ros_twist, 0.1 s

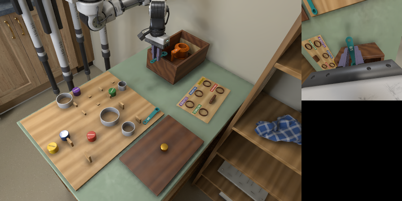R 606 61 159, 10 -2 -100, -99 5 -10, 17. Base. Camera 1053 -613 770, -37 54 -76, 78 62 7

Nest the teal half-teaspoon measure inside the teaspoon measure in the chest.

twist: {linear: {x: 0.078, y: 0.273, z: 0.018}, angular: {x: 0.08, y: -0.12, z: -0.03}}
gripper: {position: 0.014}
cmd_vel: {linear: {x: 0.000, y: 0.000}, angular: {z: 0.00}}
